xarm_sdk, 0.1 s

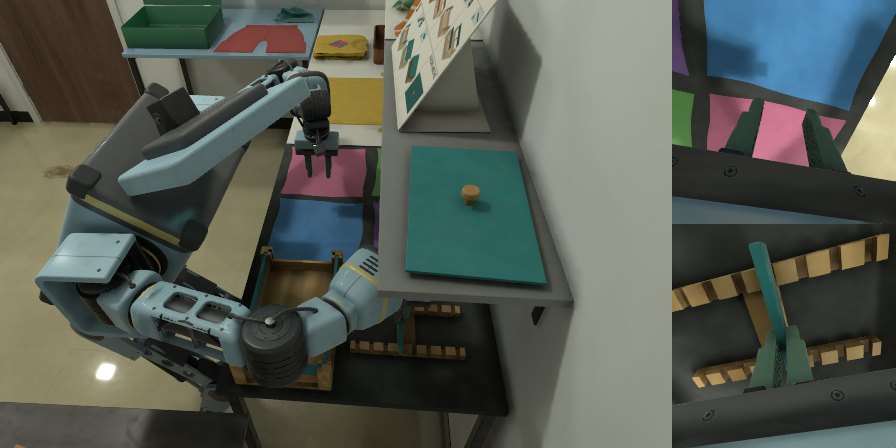R 601 -107 55, 0 0 -100, -100 -5 0, 7. L 357 288 131, 0 0 -100, -100 -4 0, 40. Base. Camera 563 -700 910, -12 71 -70, 99 14 -3
right.set_servo_cartesian([601.0, -107.1, 54.6, -180.0, 0.1, -87.3])
right.set_gripper_position(53)
left.set_servo_cartesian([357.0, 288.3, 131.0, -179.8, 0.0, -87.7])
left.set_gripper_position(310)
base.move(0.0, 0.0, 0.0)

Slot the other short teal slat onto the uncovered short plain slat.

right.set_servo_cartesian([583.0, -105.0, 61.6, -179.2, 0.1, -87.3])
right.set_gripper_position(0)
left.set_servo_cartesian([356.8, 288.3, 131.5, -179.8, 0.0, -87.7])
